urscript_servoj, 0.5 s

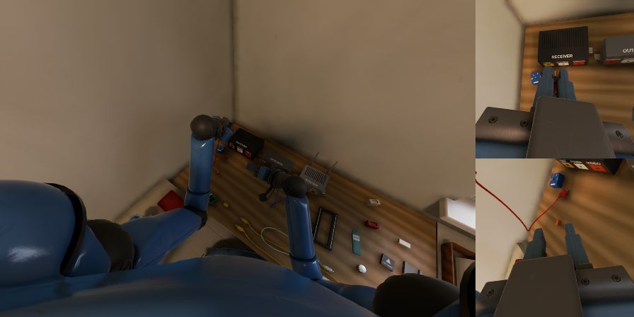R joints -16 -5 128 29 -71 20, 488 5 197, 57 64 -52, 24 -73 -64, 31. L joints -8 20 127 6 -101 -30, 595 123 306, 70 -19 -68, -53 -78 -32, 10. Torso joints 672. Base. Camera 102 11 789, 58 9 -81, 15 -99 0
servoj([-0.2731, -0.0916, 2.2356, 0.5060, -1.2368, 0.3478]) # right
rq_move(171) # right
servoj([-0.1376, 0.3568, 2.2249, 0.0985, -1.7687, -0.5316]) # left
rq_move(228) # left
set_torso([0.672])
set_base([0.000, 0.000, 0.0000])

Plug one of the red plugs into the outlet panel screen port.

servoj([-0.2741, -0.0921, 2.2361, 0.5046, -1.2362, 0.3490]) # right
servoj([-0.1568, 0.3248, 2.1065, 0.3353, -1.8612, 0.3984]) # left
rq_move(255) # left
set_base([0.000, 0.000, -0.0001])
